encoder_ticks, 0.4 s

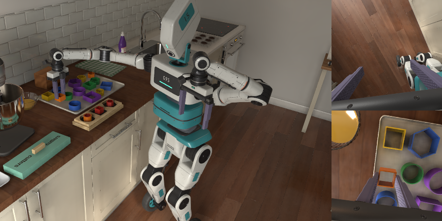R joints 81 67 -70 64 82 -99 65, 482 -563 62, 0 0 -100, -94 -34 0, 44. L joints 165 65 -127 105 -54 115 -142, 320 360 311, 0 0 -100, 0 -100 0, 128. Torso joints 380. Base. Camera 1234 1130 1017, -61 -62 -50, -74 66 8
2968,2811,1250,2773,2977,926,2793,44,3923,2783,606,3242,1438,3352,437,128,380,0,0,2048

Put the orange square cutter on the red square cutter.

2990,2859,1288,2964,3013,843,2936,35,3923,2783,606,3242,1438,3352,437,128,380,0,0,2048
